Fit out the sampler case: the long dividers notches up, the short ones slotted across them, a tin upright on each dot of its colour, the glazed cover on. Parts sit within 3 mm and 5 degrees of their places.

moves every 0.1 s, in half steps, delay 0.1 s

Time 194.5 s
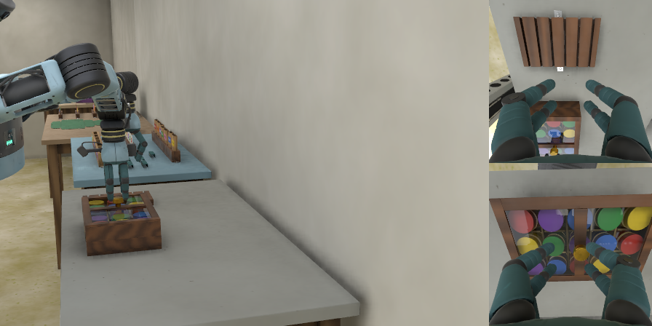C511 R418594643501600501474499597044t519470631i519530631m481530631r481470631e418515570 L411586718501600500596499527043t518529631i519471631m481471631r481529631e341543746

R513416405e481458402
R511420407e477462404
R508430416
R507444432
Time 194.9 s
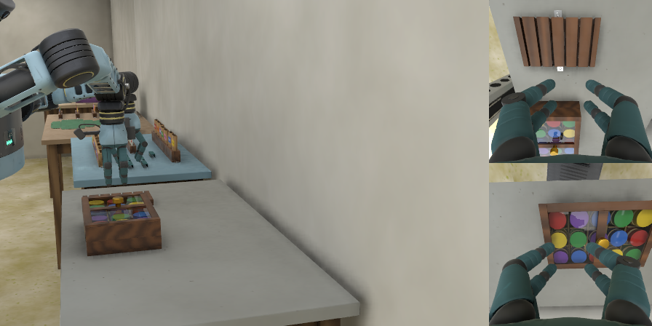C511 R420581629501600501474499597044t519470631i519530631m481530631r481470631e416508554 L411587718501600500596499527043t518529631i519471631m481471631r481529631e341543746

R505464454
R502480476
hold
hold
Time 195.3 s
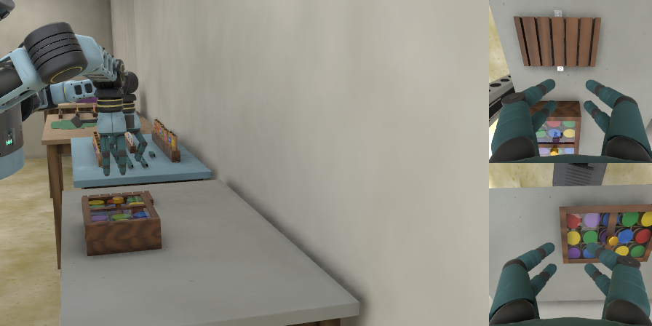C511 R421575621500600501474499597044t519470631i519530631m481530631r481470631e413506545 L411586718501600500596499527043t518529631i519471631m481471631r481529631e341543746

hold
hold
hold
hold
